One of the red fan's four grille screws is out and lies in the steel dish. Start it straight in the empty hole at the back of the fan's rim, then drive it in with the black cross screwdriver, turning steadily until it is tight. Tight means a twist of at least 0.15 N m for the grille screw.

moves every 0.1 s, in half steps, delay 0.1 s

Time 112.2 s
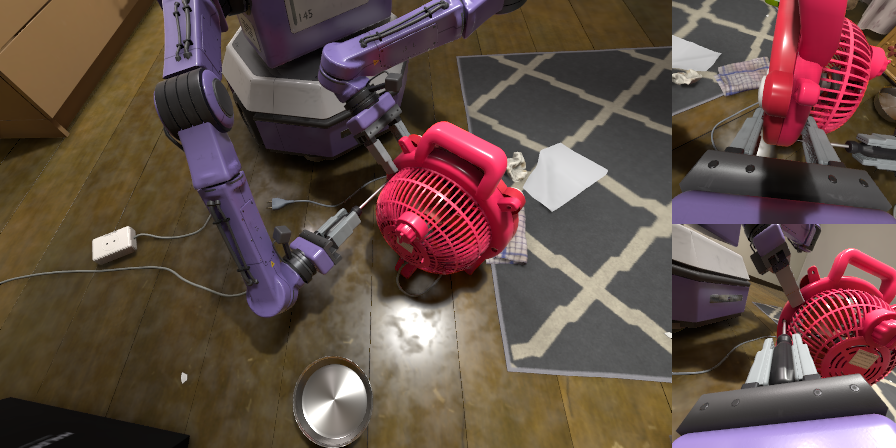C559 R495641337568501573566457439024e440578349 L523631360552567447429499429054e571578419

R511502504607500610500
R511502504605500610500
R511502504605498610500
R511504504605498610500
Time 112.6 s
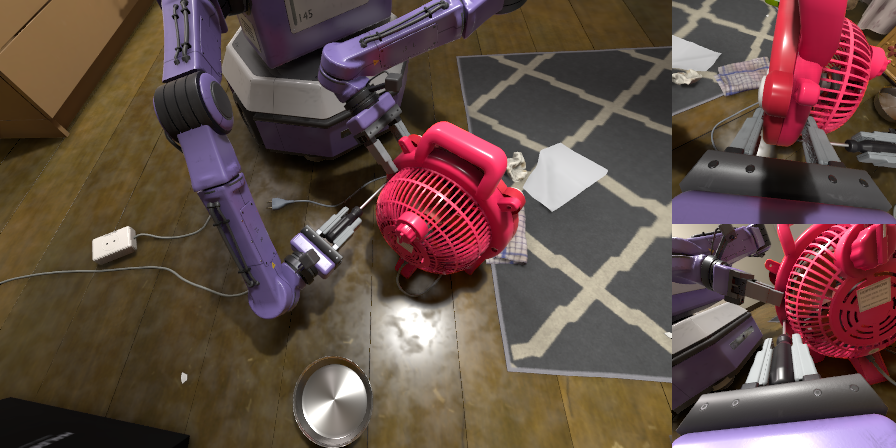C559 R496641337569500573569532435024e439579349 L523631360552567447429499429054e571578419

R511506506607500610500e500506502
R509506506607500610500e504506501
R507506505600500605500
R499504496574498579500
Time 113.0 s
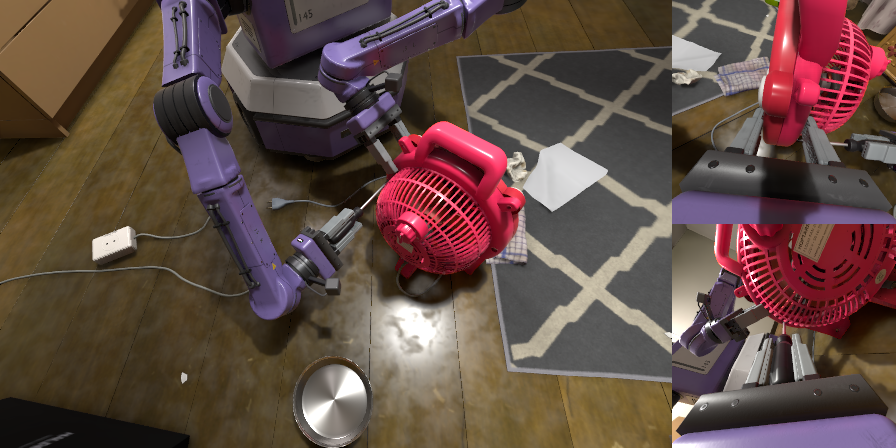C559 R496642336569500572533589469024e439580349 L523631360552567447429499429054e571578419

R491502487541498543500
R490500488492500491500
R490498492451500448500
R493494497421500415500e500496500
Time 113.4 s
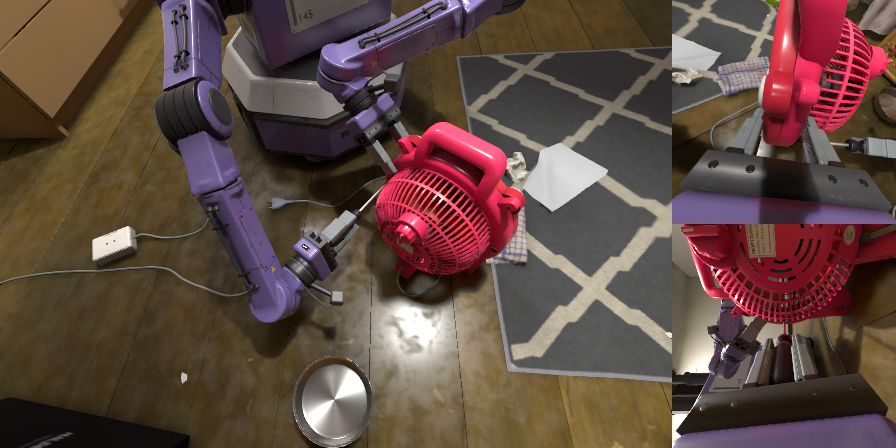C559 R495643335569500573514598487024e438582349 L522631360553567447430499429054e570578418

R496494501406500402500
R496494501400500395500
R496496503400500393500e504494499
R496498503400500391500
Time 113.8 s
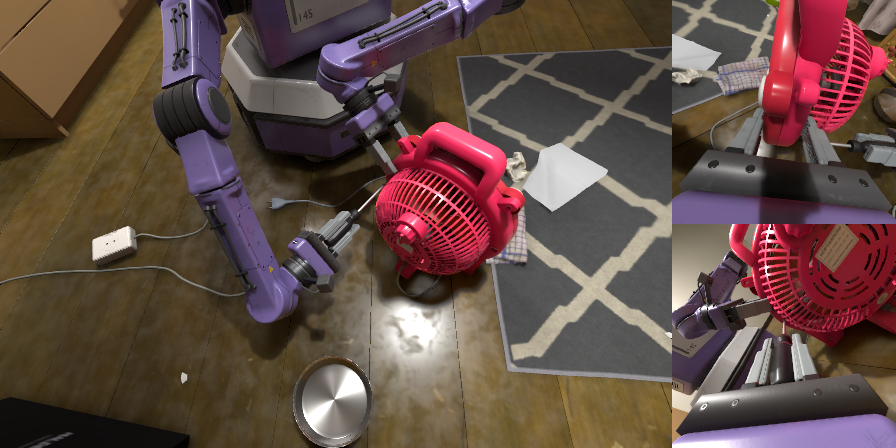C559 R495642335568500573556564447024e438581349 L522631360553567447430499429054e570577418

R497498505398500391500
R497498505398500391500e508490500
R497498505398500393500
R495500505398500393500
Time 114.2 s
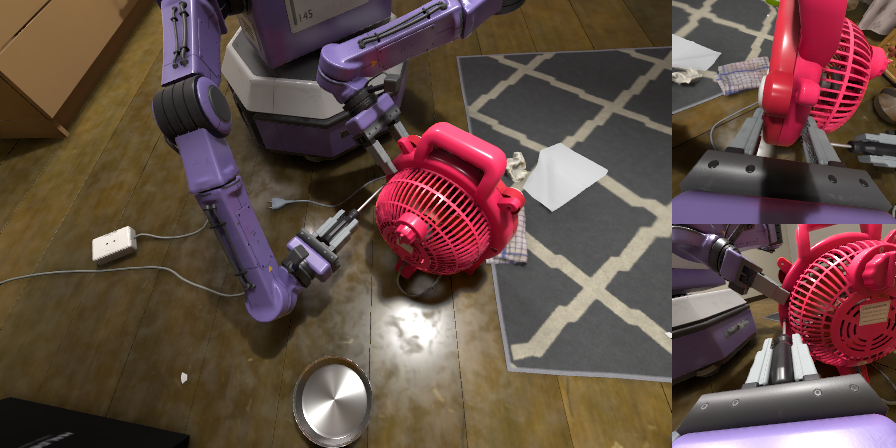C559 R494642335568500573572483433024e439580349 L522631360553567447430499429054e570578418

R495502505398500391500
R497504505398500391500e511496502
R496504503398500391500
R498504502398500391500
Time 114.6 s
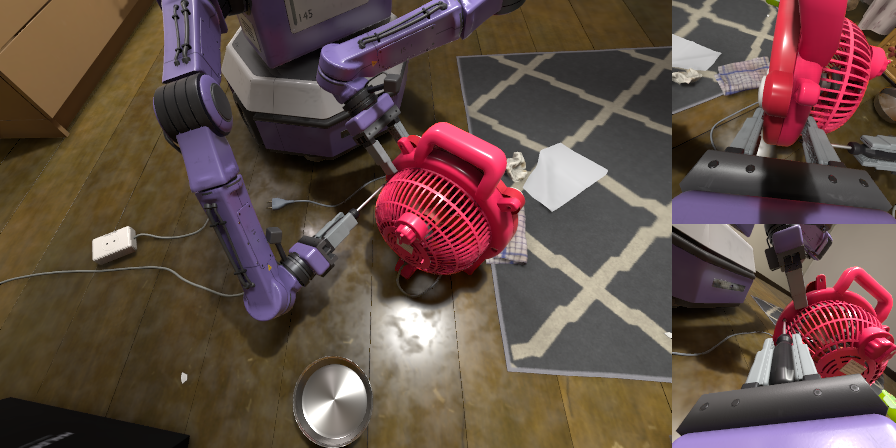C559 R493642336568500573548425455024e439579349 L522631360553567447430499429054e570578418

R498504502398502393500
R500506502398502393500e508502500
R500506500398500393500
R502506498398500391500e513508506
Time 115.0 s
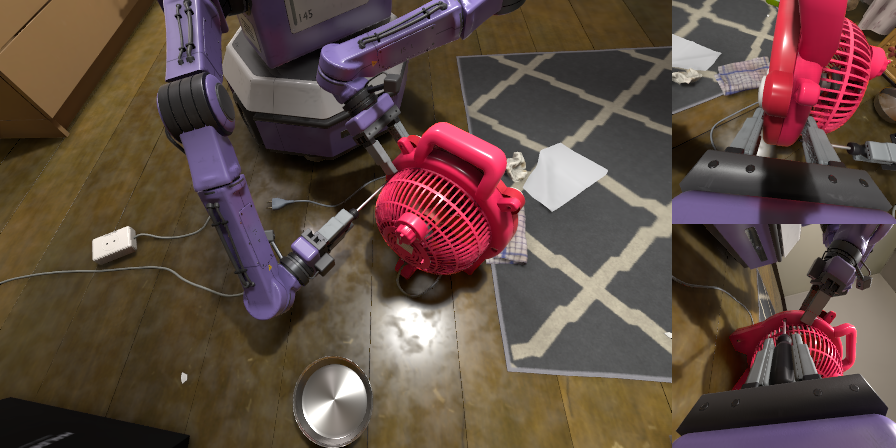C559 R493643336569500573497400504024e440579349 L522631360553567447430499429054e570578418

R502506498398500391500
R504504499398500391500
R504504497398502393500e515506503
R504502497398502393500
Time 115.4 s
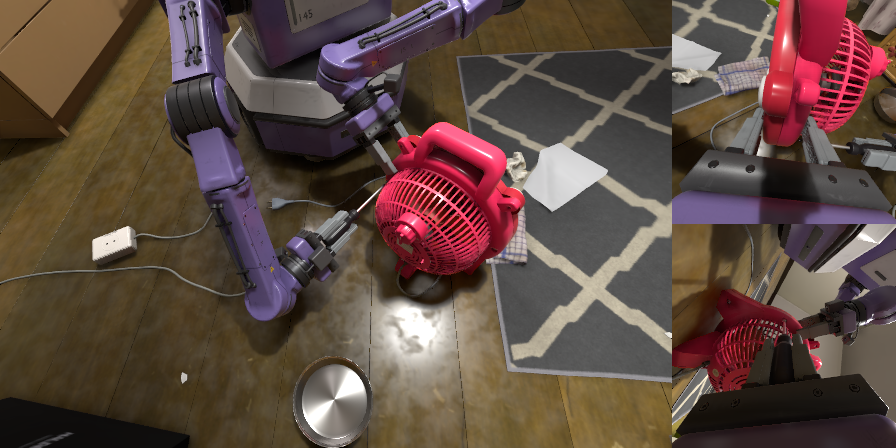C559 R493644336569500573446432550024e442581350 L522631360553567447430499429054e570578418

R503502495398502393500
R506500497398500391500
R506500497398500391500e516506507
R506498497398500391500
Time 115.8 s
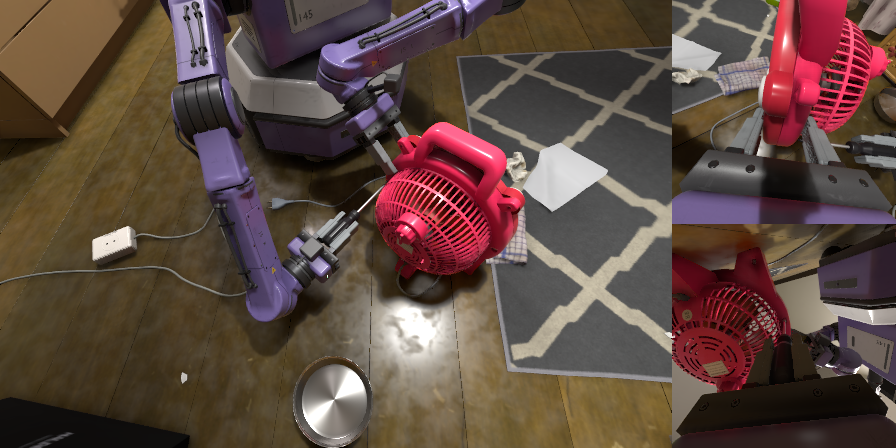C559 R494644335569500573427503569024e444582350 L522631360553567447430499429054e570578418

R503498495398502391500
R504496497398502393500
R504496497403502398500
R504496501426500425500
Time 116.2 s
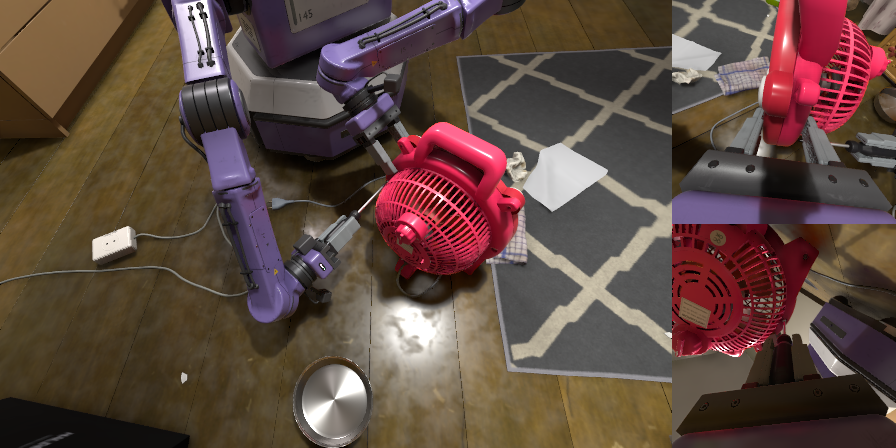C559 R495644335569499573450572548024e446583351 L522631360553567447430499429054e570578418

R507498505454500454500
R512498510e522488506
R515498515
hold
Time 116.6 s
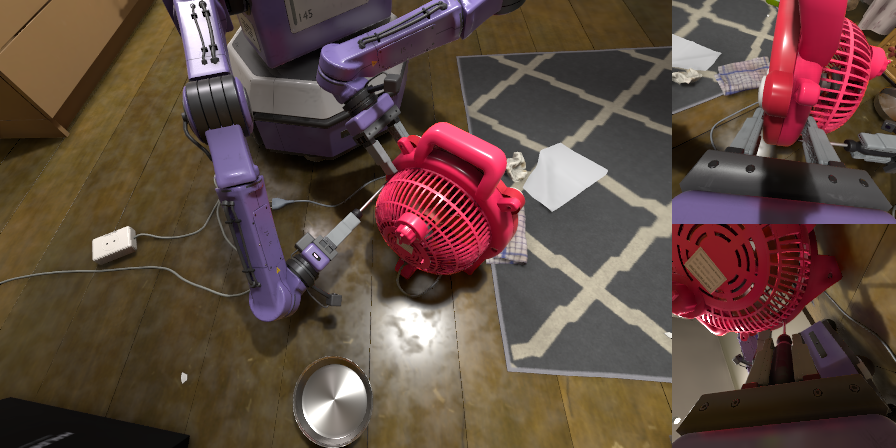C559 R496643336569500573471592527024e447582351 L522631360553567447430499429054e570578418

R510500510
hold
hold
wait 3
R508502509530500531500
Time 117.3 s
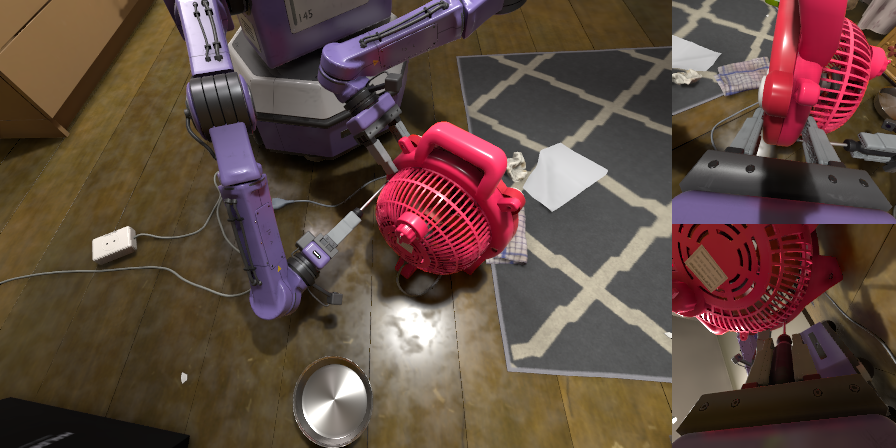C559 R496643336569500572472592526024e449581352 L523631360552567447429499429054e571578418

R506502509561500562500
R506504511586500589500
R506504511599498601500e492496500
R504502511604498606500e496496499
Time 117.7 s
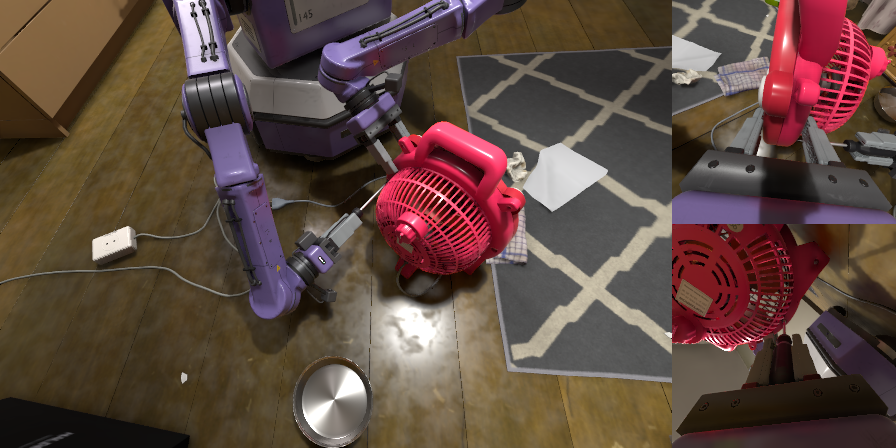C559 R496643336569500572449570549024e448581351 L523631360552567447429499429054e571578418

R504502511604498608500
R504500511605498610500
R504500511605498610500
R504498511607498610500e494490499
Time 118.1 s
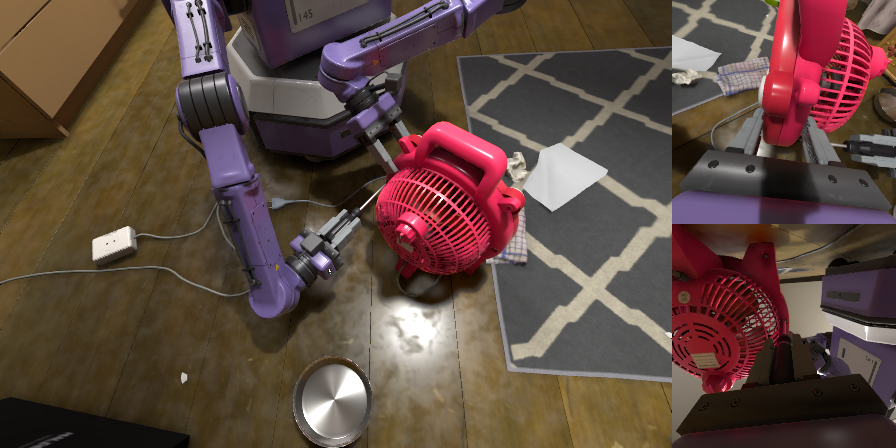C559 R495644337569500572428502569024e446580351 L523631360552567447429499429054e571578419

R504498511607500610500e493490497
R504496511607500610500e497490496
R506496511605498610500e496488499
R506496511605498610500e498490498
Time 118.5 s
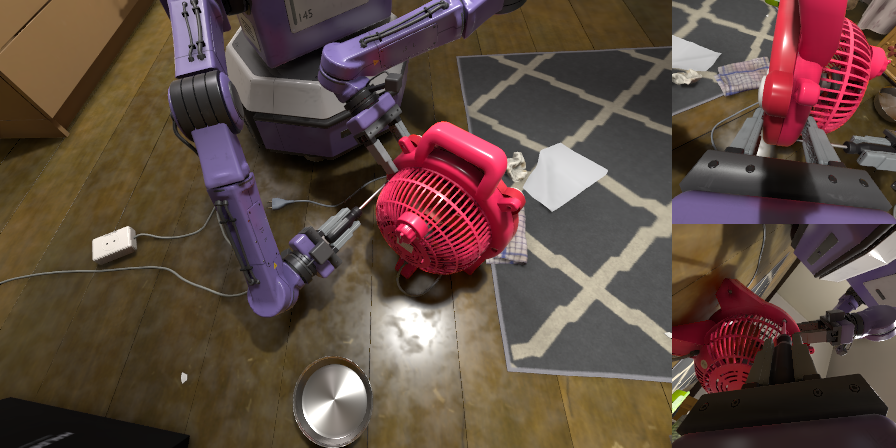C559 R495643338569501572448431550024e444579350 L523631360552567447429499429054e571578419

R506494509605498610500e498490498
R508494509605498610500
R508494509605498610500
R509494506605498610500
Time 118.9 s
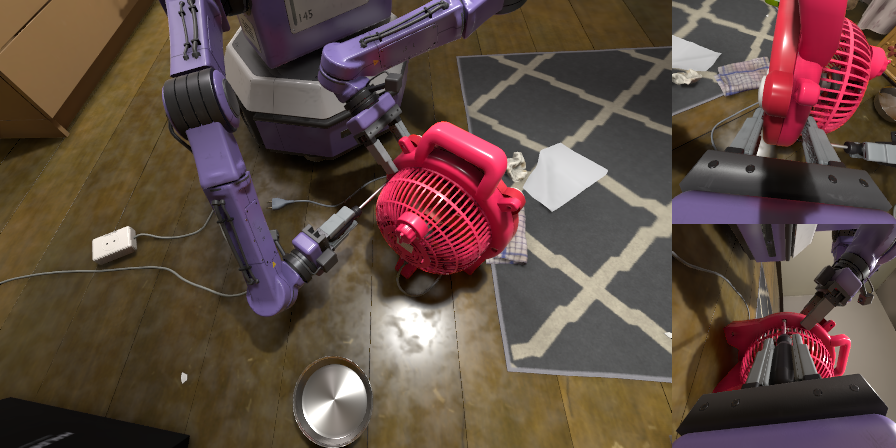C559 R495642338569501573498400503024e443578350 L523631360552567447429499429054e571578418

R509496506607500610500e494496499
R511496506607500610500e498500498
R511498506607500610500
R511498504605498610500
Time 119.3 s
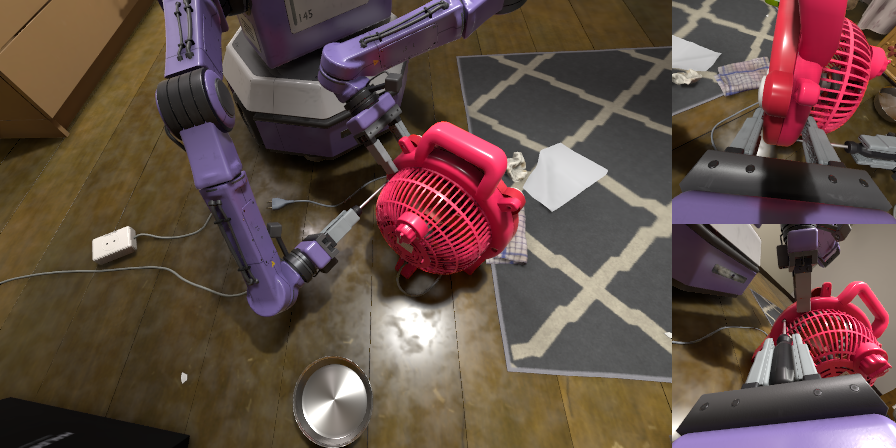C559 R495642337569500573554433449024e441578349 L523631360552567447429499429054e571578418

R511498504605498610500e500502500
R513500504605498610500e500502502
R511500504605500610500e502502500
R511502504605500610500e502504500
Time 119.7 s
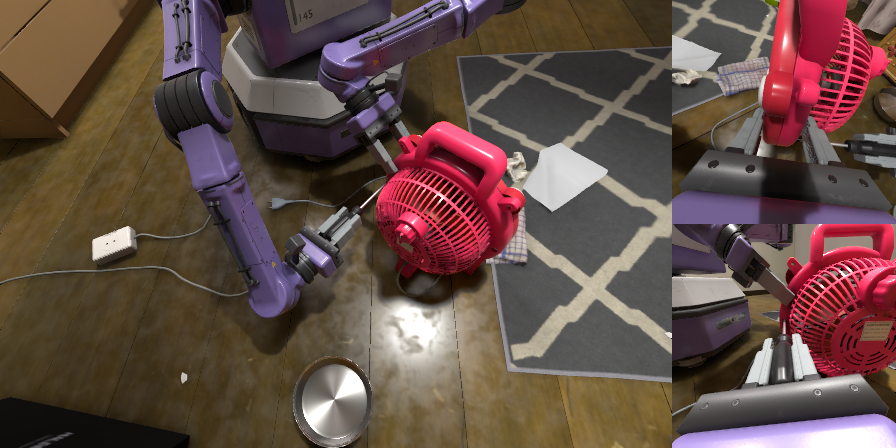C559 R496641337568500573573494432024e440578349 L523631360552567447429499429054e571578418

R511502506605500610500e502504500
R511504506607498610500e502508502
R511506506607498610500e500510502
R511506506607498610500e502510502
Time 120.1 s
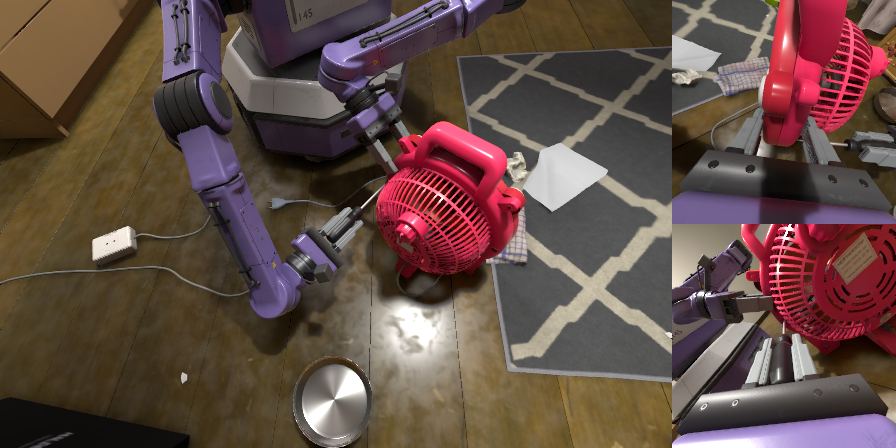C559 R496642336569500573555565448024e439579349 L523631360552567447429499429054e571577418

R509506504600498605500e498510500
R499504496574498579500e498512500
R490502490541500543500
R488500488492500491500
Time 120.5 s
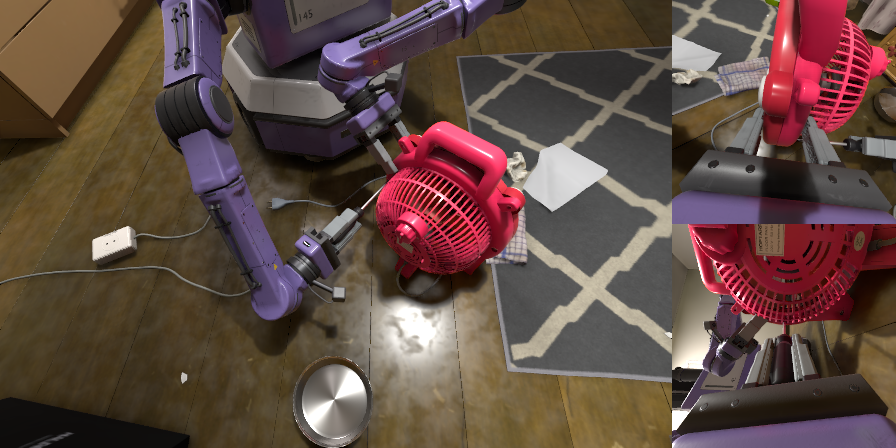C559 R496642336568500573513598488024e439581349 L523631360553567447430499429054e571578418

R490498492451502448500
R495494495421500415500
R498494500406500402500e504494497
R496494503400500395500
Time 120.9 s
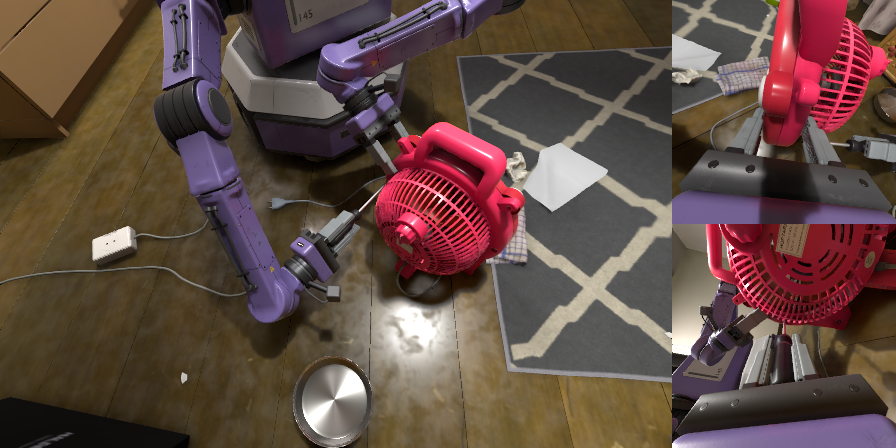C559 R495642335569500573535588467024e438582349 L522631360553567447430499429054e570578418

R496496503398500393500
R495496505398500391500e508490498
R497498505398500391500
R497498505398500391500
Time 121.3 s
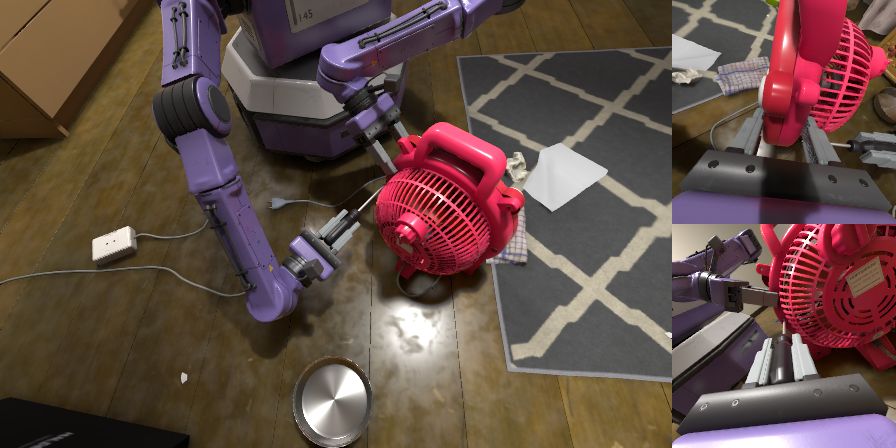C559 R494642335568500573570530435024e438580349 L522631360553567447430499429054e570578418

R496500503398500393500
R494500503398500393500e508496498
R495502505398500393500
R497502505398500391500
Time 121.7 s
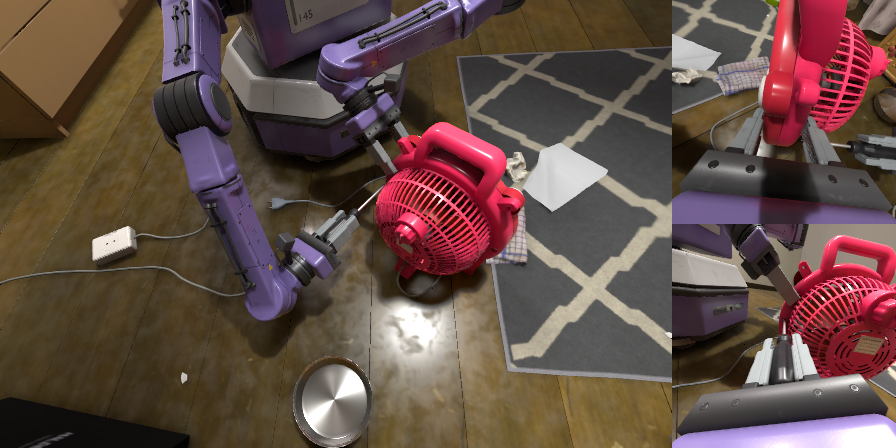C559 R494642336568500573565455439024e439579349 L522631360553567447430499429054e570578418

R499504504398500391500e513500502
R498504502398500391500
R498506502398500393500
R498506500398500393500
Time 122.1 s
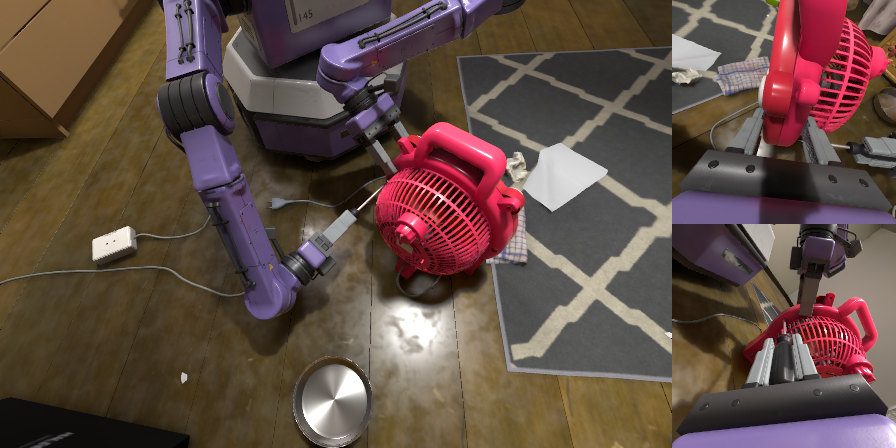C559 R494642336568500573524405478024e440579349 L522631360553567447430499429054e570578418

R500506500398500393500e509504502
R502506500398500391500
R502504500398500391500e515506503
R504504497398502391500
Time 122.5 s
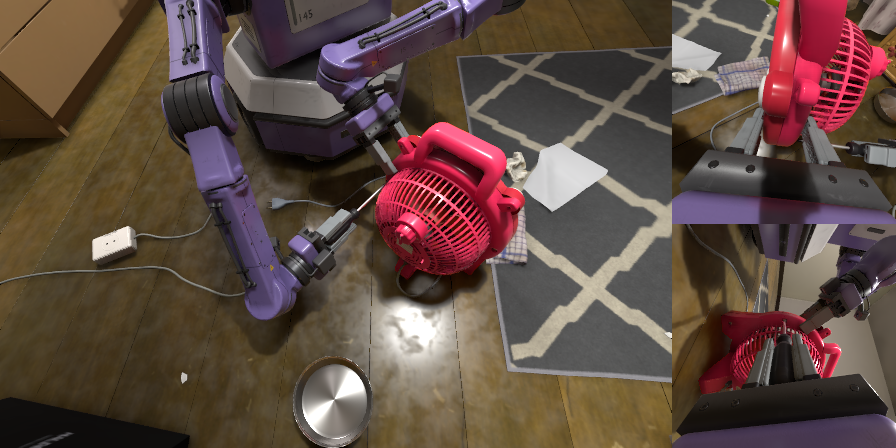C559 R494643336568500573463414535024e442580350 L522631360553567447430499429054e570578418

R504504497398502391500
R504502497398502393500e515504503
R504502497398500393500
R506500497398500393500
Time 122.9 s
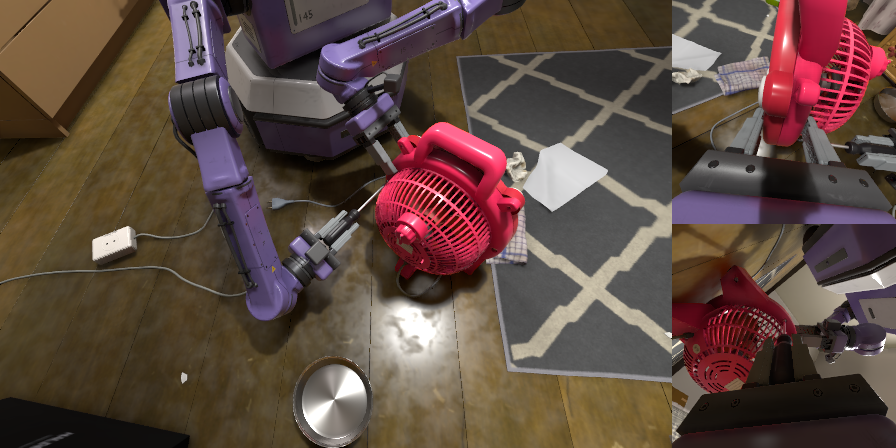C559 R494644336569500572432465564024e443581350 L522631360553567447430499429054e570578418

R505500495398500391500
R505498495398502391500e517506505
R503498495398502391500
R504496497398502391500
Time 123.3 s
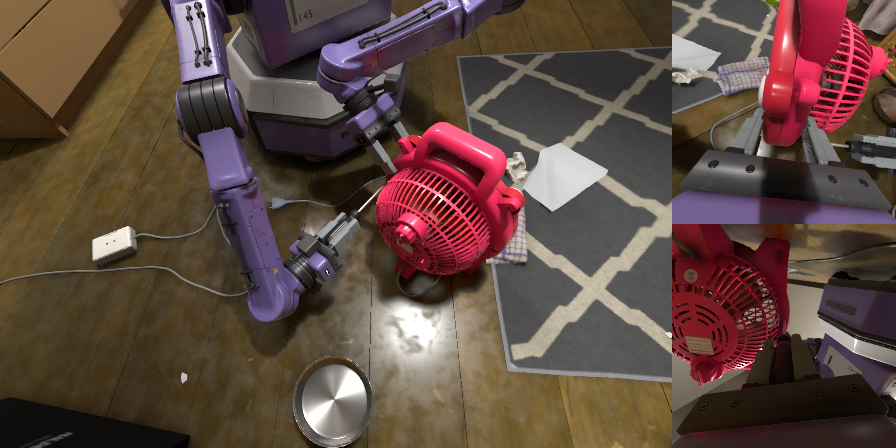C559 R495644335569500573434540563024e445582351 L522631360553567447430499429054e570578418

R504496497403502398500
R506496501426500425500
R507496505456500453500
R510498512480500479500
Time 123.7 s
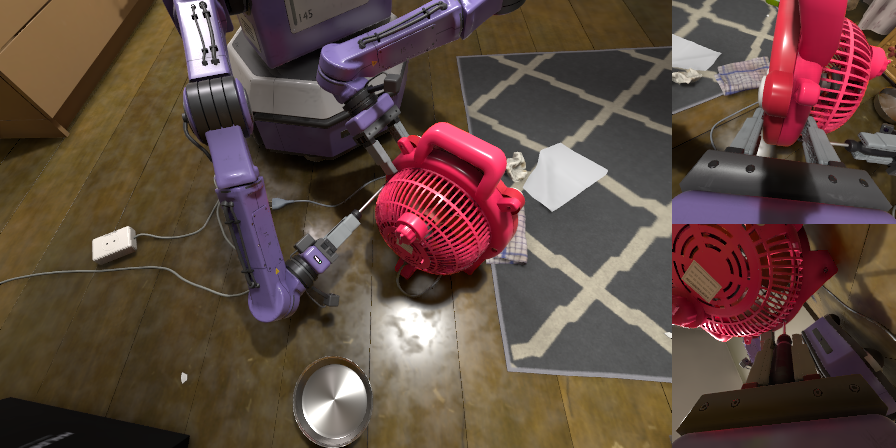C559 R495643335569500573467589532024e447582351 L522631360553567447430499429054e570578418

R513500514
R510500512
R510500510
hold
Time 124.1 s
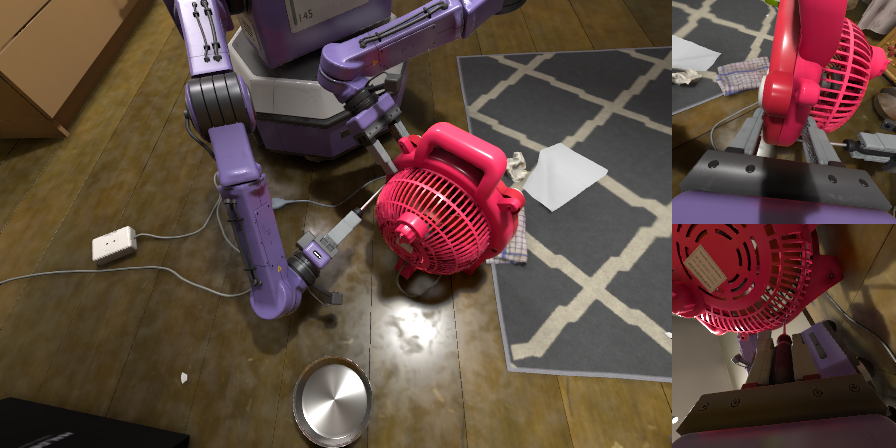C559 R496643336569500572472592527024e449581352 L523631360552567447430499429054e570578418

hold
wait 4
R508502509530498531500
R508502509561498562500e500500500
R506504509586498589500e496500499
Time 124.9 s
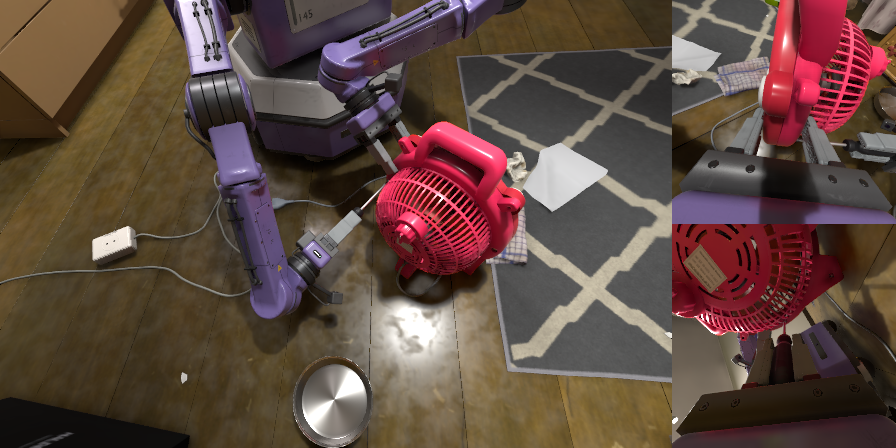C559 R496643336569500572470591528024e449581352 L523631360552567447429499429054e571578418

R504504511597498604500e497498496
R504502511602498607500e493494497
R504502511605500610500e495490497
R504502511605498610500e496492499
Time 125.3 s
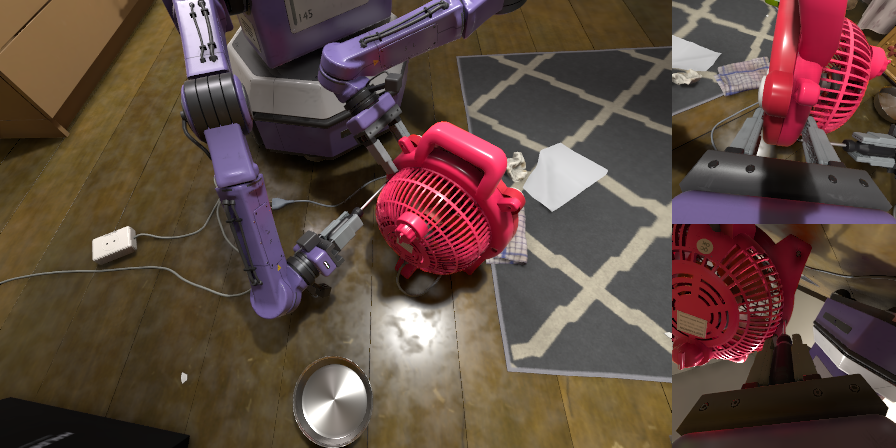C559 R496644337569500572436547561024e447581351 L523631360552567447429499429054e571578418

R504500511605498610500e496490499
R504498511605498610500e493490497
R504498511605498610500e493490497
R504496511605498610500e493488497
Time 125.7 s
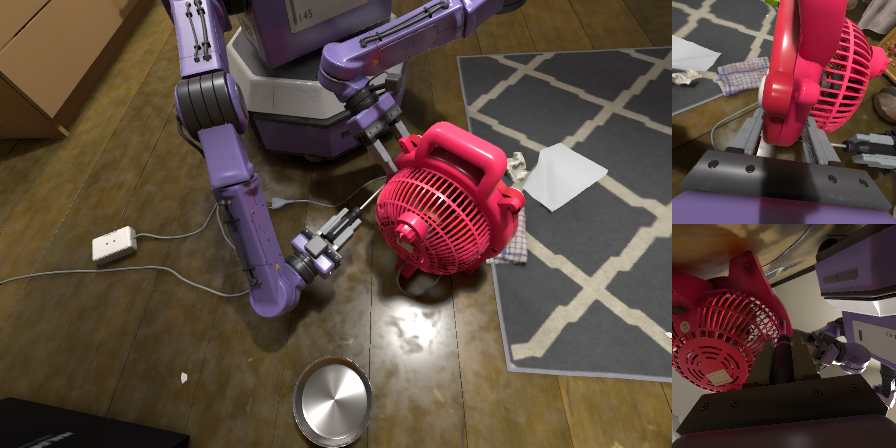C559 R495644337569500572430473566024e445580351 L523631360552567447429499429054e571578418

R504496511607500610500e495490497
R504496511605500610500
R506494509605500610500
R508494509605498610500
